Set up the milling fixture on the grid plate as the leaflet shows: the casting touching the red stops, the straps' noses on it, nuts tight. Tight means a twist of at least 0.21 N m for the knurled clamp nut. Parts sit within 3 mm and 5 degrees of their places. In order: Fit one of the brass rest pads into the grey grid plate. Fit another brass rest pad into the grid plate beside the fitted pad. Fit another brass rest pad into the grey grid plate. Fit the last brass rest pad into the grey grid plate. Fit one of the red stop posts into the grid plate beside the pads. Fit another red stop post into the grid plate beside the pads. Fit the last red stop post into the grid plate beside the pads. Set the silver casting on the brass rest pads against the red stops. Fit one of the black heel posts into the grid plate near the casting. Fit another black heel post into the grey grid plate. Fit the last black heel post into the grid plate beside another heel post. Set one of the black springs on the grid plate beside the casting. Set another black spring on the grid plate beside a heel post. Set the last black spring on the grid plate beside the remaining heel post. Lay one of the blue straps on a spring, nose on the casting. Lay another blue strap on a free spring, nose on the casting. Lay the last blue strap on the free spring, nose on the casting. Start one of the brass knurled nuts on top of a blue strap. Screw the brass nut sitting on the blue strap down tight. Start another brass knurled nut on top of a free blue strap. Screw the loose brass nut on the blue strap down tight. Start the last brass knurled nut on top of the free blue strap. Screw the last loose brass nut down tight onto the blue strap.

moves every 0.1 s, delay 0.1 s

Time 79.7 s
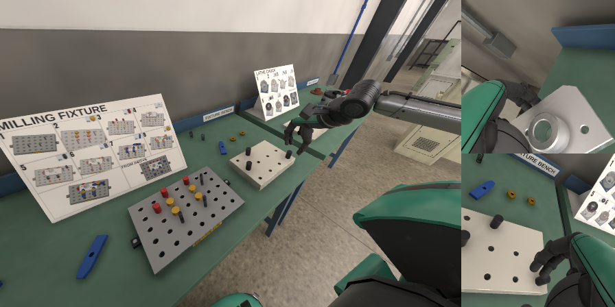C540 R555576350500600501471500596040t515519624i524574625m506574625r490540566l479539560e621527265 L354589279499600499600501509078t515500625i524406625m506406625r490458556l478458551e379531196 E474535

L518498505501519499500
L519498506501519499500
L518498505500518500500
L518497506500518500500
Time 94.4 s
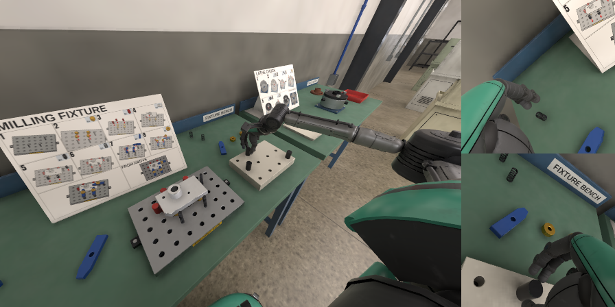C540 R522603378500600499454501589029t515525624i524569625m506568625r490540566l479539560e599547303 L367578253500600500560501420095t515508624i523398625m506398626r490460566l478460559e397542151 E474535

Rt501511498i500495499m500494499r500500498l500500498
Rt500501500i500499500m500499500r500499500l500501500
Rt500497500i500499500m500499500
Rt499495501i500497501m500501501r500500501l500500501
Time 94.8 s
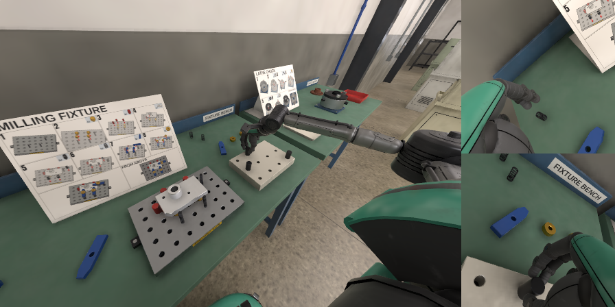C540 R522603378500600500454500589019t516530623i524565625m506564625r490540565l479539559e599547304 L367578253500600500560501420095t515508624i523398625m506398626r490460566l478460559e397542151 E474535

hold
Ri500496500
Rt500499500i500494500
Ri500494500
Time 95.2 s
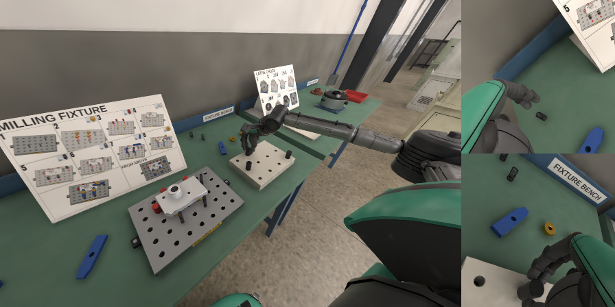C540 R522603378500600500454500589022t515526624i524562626m506565626r490540566l478539559e599547304 L367578253500600500560501420095t515508624i523398625m506398626r490460566l478460559e397542151 E474535

hold
Rt501506499i500498499m500497499
Rt501514497i499496497m500493497r500501498l501500498
Rr500500497
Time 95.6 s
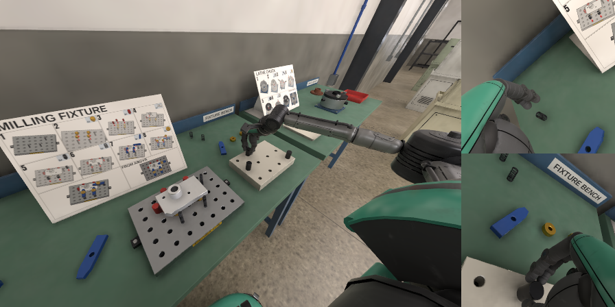C540 R522603378500600500454500589019t515527624i524558626m506563625r490540566l478539559e599547304 L367578253500600500560501420095t515508624i523398625m506398626r490460566l478460559e397542151 E474535

R501498500t501507499m500497499l501501497
R500489500t501509498i499493498m500496499r500500497
R498479498t501511498i498492498m499495499r500500497l501500498
R490475491t501512497i498492498m499495498l500500498
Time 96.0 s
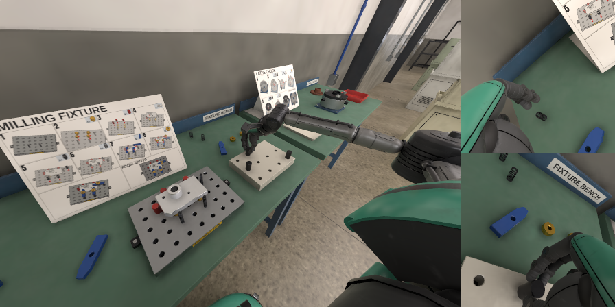C540 R522600378500600500454500589015t515530624i524558625m507561624r490540562l479540556e599546303 L367578253500600500560501420095t515508624i523398625m506398626r490460566l478460559e397542151 E474535

R481478482t501514496i498492497m500494497r500500497l500500498
R472486474t502516495i498491497m500494497l500500498
R467495469t502518494i498490496m500493497r500501497l500501498
R464500467500500500500t502519494l500501498
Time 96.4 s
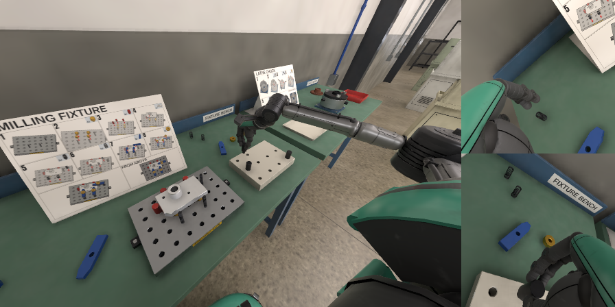C540 R514593371500600500454500589014t515530624i523558625m506560624r491540559l479540554e598545305 L367578253500600500560501420095t515508624i523398625m506398626r490460566l478460559e397542151 E474535

R464501466t502518494i498489496l500501498
R464501465m500492497r499501498
R464502466
R465504468e477508514
